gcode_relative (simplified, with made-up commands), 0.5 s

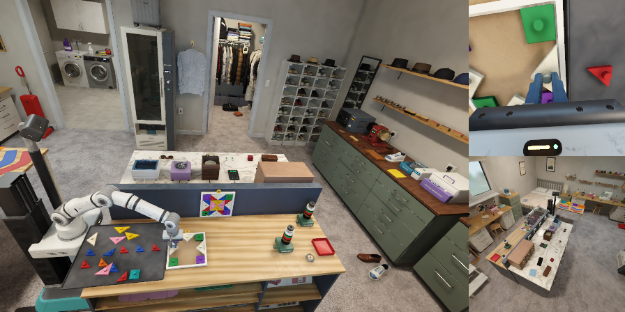R 712 -221 61, 0 0 -100, -100 2 0, 14. Base. Camera 801 -1061 1255, 20 83 -53, 98 -16 13

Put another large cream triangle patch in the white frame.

G91 G1 X0.8 Y0.8 Z-12.9 A0.0 B0.0 C0.6 S0.2
